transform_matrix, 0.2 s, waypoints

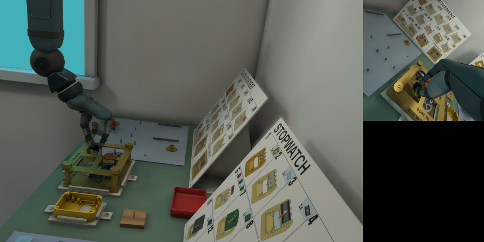R 464 -195 879, 0 0 -100, 88 -47 0, 0, tips 15 35 124, 16 57 126, 7 44 65. Base. Camera 258 -950 1230, 49 80 -33, 87 -49 10
matrix: 0.467 0.884 0.001 0.464 0.884 -0.467 0.001 -0.195 0.002 0.000 -1.000 0.879; gripper: 0.000; thumb: 0.015 0.035 0.124; index: 0.016 0.057 0.126; middle: 0.007 0.044 0.065
base: 0.000 0.000 0.000

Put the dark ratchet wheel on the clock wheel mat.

matrix: 0.467 0.884 0.000 0.465 0.884 -0.467 0.001 -0.195 0.001 0.000 -1.000 0.892; thumb: 0.016 0.043 0.122; index: 0.017 0.050 0.123; middle: 0.007 0.044 0.063
